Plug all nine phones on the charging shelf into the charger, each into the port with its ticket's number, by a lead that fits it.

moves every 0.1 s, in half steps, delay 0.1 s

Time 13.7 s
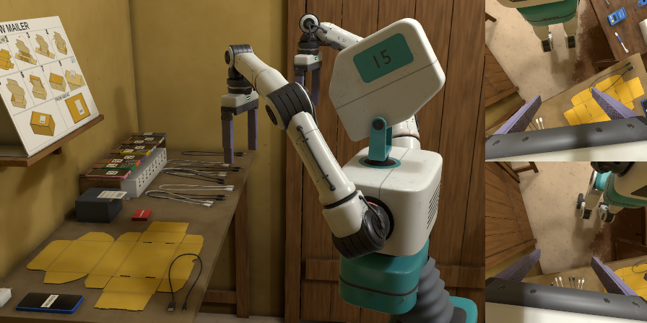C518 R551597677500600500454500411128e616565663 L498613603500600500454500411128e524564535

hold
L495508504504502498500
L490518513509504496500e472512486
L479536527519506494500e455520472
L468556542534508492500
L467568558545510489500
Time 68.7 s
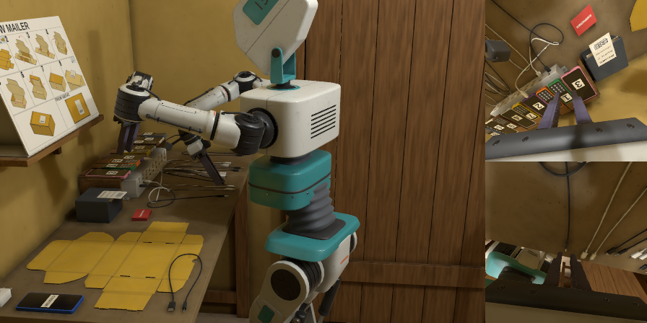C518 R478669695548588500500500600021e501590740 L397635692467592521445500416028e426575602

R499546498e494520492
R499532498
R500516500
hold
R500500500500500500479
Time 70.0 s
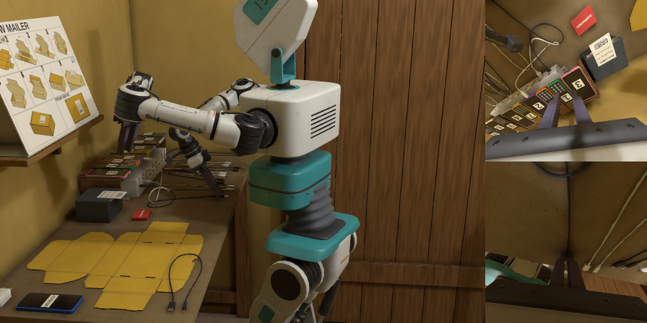C518 R478677695548588500500500600008e500594739 L397635692467592522445500416028e426575602

R498450501500508500500
R496434497500530500500e516464521
R492430493500552500500e526462532
R488436490500564500500e531470538
R486444491499568498500e536470540
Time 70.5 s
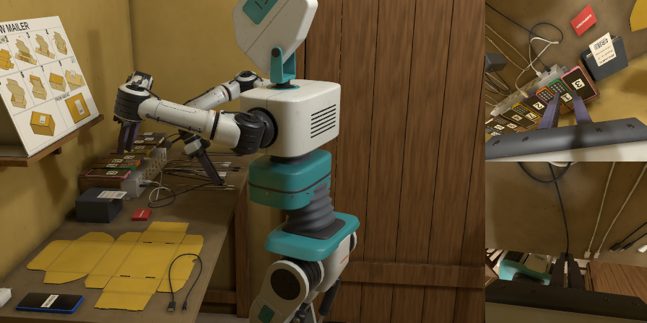C518 R476662694546588487528500596008e506585746 L397635692467592522445500416028e426575602

R485446492499570498500
R485446492499570498500
R483446493500570500500e547468539
R481448494500572500500e550464535
R480448497499572498500e552462531
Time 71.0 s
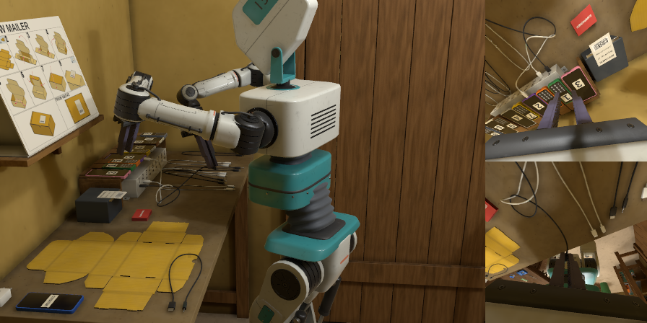C518 R472647692527588461582500558008e519576757 L397635692467592522445500416028e426575602

R480446497499570498500e554460526 L504500498500502500500
R480446497500570500500e556456521 L518502495501516502500
R479448499500570500500e555454514 L537502490502532504500
R480448501500570500500e553450506 L558502481504548503500
R480446501499570498500e551446498 L576504476505562504500
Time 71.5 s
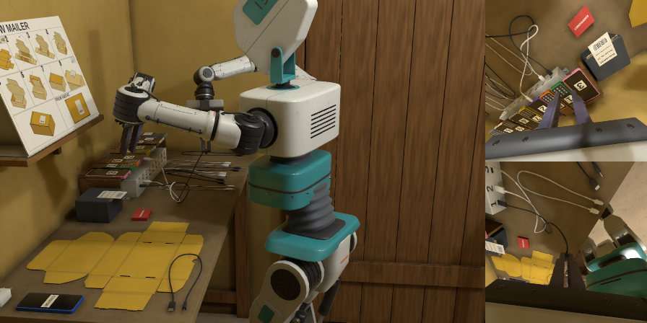C518 R466632691496588452600500493008e534563762 L403635690470591528431500427028e426576594

R479448502499570498500e548442488 L585508474506568503500
R476450506500570500500e543436478 L587508473508570503500
R468454508500570500500e533432465 L587506473507572501500
R457462509500570500500e518430448 L589506472507572501500
R445472511502570499500 L590508469506570499500
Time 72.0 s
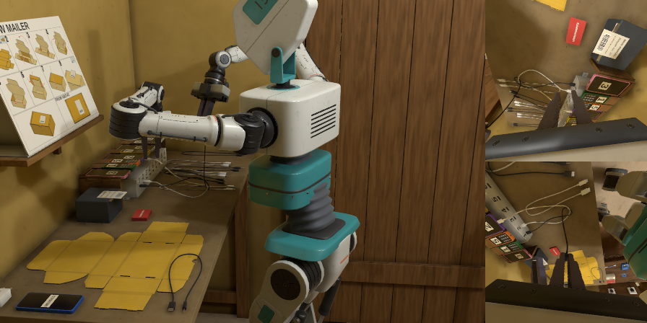C518 R459619693467587464573500432008e544545753 L426637682493588547401500485028e428583574

R431478511500570500500 L590506469508570498500
R421488512500568500500e459456422 L591506466508570498500
R413498514500566500500e444470419 L590506465507572496500
R409516516501564502500e432488421 L590506465506572495500
R411534515501560502500e424504420 L591506462506572495500
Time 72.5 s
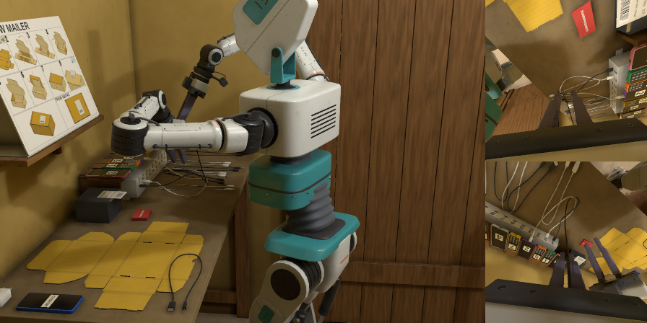C518 R438615696453588492517500401008e532535732 L452639673527584547414500550028e430590566

R427566511498546501500e426518428 L590506460504572495500
R445594506499528503500e430530448 L590506460503570494500
R460604505501512502500e435548484 L587506459505570493500
R468600503e441562513 L586506457503572492500
R470586502e450568526 L583506457501570493500
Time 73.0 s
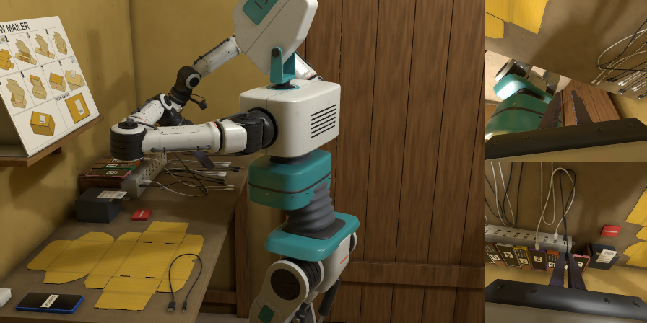C518 R420639699452588507487501401008e513546723 L479641660558579517471500596028e427593574

R469566505498500501500e459564526 L578504459501564493500
R472548503e469556523 L559504467501550493500
R479532502e477544516 L538502478500534496500
R488516502e489524508 L519500488501516497500
Re496508502
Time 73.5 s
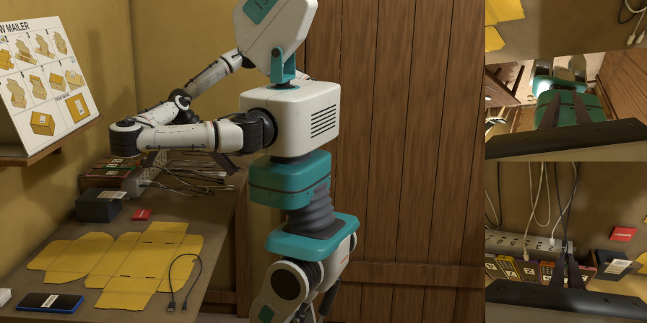C518 R414651699452588506487500401008e505559728 L493641652564577492512500599028e424595587

R499500498
hold
hold
R492500497500502500500
R483502493
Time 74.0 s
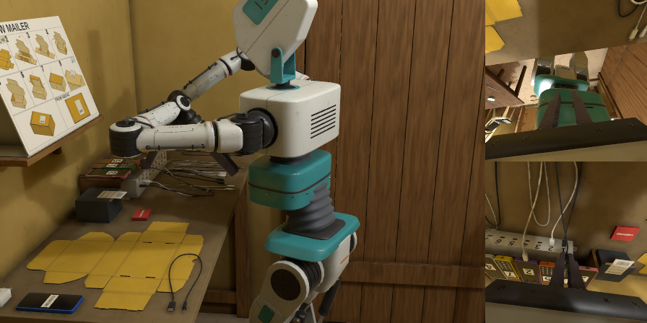C518 R412651699452587506486500401008e504560727 L493641652564576493512500599028e424595587

R483502493
R486500498
R486500503
R486500503
hold
